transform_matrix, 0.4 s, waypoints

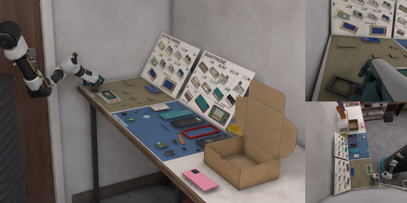R 577 -423 28, 47 0 -88, 12 -99 6, 30, tips 16 16 107, 16 78 107, 7 44 74, -10 40 66, -21 39 60. Base. Camera -1888 -982 956, 92 8 -38, 9 -100 1
matrix: 0.873 0.119 0.472 0.577 0.135 -0.991 0.000 -0.423 0.468 0.064 -0.881 0.028; gripper: 0.030; thumb: 0.016 0.016 0.107; index: 0.016 0.078 0.107; middle: 0.007 0.044 0.074; ring: -0.010 0.040 0.066; little: -0.021 0.039 0.060
base: 0.000 0.000 0.000

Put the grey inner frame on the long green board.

matrix: 0.897 0.139 0.421 0.595 0.124 -0.990 0.063 -0.424 0.425 -0.004 -0.905 0.010; thumb: 0.016 0.016 0.108
